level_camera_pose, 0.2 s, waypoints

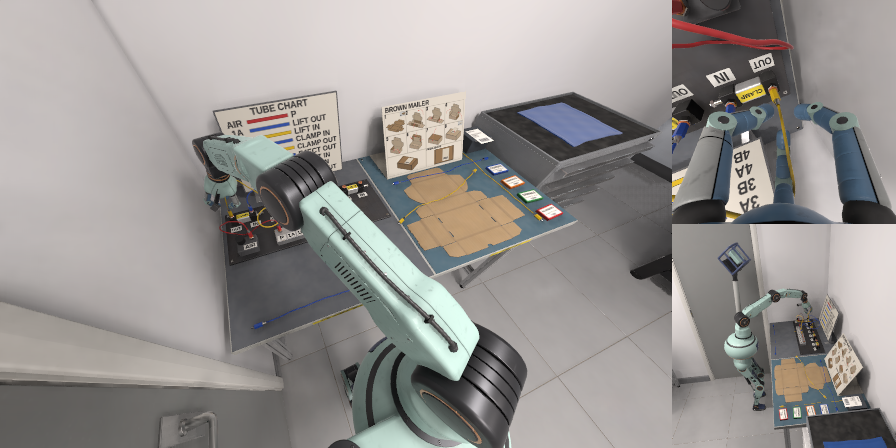R -387 578 528, -31 94 14, -85 -34 39, 29, tips 0 -22 147, 19 11 147, -21 12 147. Base. Head -20 53. Camera 709, 0 80 60, 100 0 0
R403645382469594514415466539029t500500500i500500500m500500500 B500500500 E500500

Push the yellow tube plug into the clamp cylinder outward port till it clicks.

R411633380471595513413468538028m502500500
